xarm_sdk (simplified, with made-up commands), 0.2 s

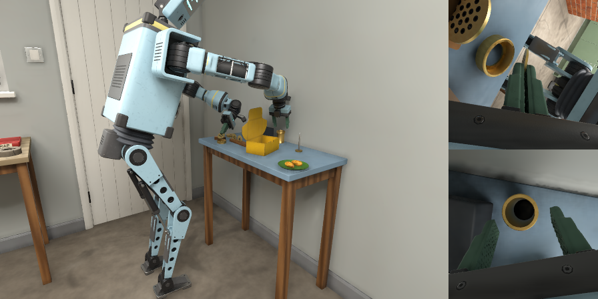R 675 -197 854, 34 15 -93, 39 -92 0, 63. L 400 -5 810, -70 -36 -62, -54 -30 79, 1. Base. Camera -427 -1267 1140, 53 80 -28, 83 -55 0
right.set_servo_cartesian([674.9, -196.8, 854.4, -179.9, -21.8, 23.2])
right.set_gripper_position(485)
left.set_servo_cartesian([399.7, -5.2, 809.7, 128.1, 0.6, -62.0])
left.set_gripper_position(10)
base.move(0.0, 0.0, 0.0)

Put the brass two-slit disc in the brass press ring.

right.set_servo_cartesian([674.8, -196.7, 854.5, -179.8, -21.8, 23.2])
left.set_servo_cartesian([401.7, -2.1, 803.4, 128.1, 0.5, -62.0])
left.set_gripper_position(0)
base.move(0.1, 0.0, 0.0)
